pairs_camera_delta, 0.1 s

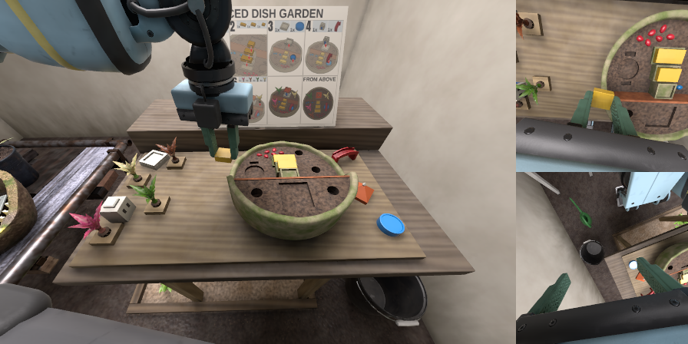R 394 21 -11, 0 69 72, -99 -11 11, 110. L -67 -42 338, -1 69 72, 99 11 -10, 31. Base. Head 9 46. Camera 378, 0 -69 -72

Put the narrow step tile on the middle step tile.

R: position x=+0 y=+0 z=+0 rotation rx=+0.0 ry=-0.1 rz=+0.1 | L: position x=+53 y=+3 z=+2 rotation rx=-0.1 ry=-2.6 rz=-3.1 grip=-8 | base forward=+0 left=+0 turn_left=+0.0
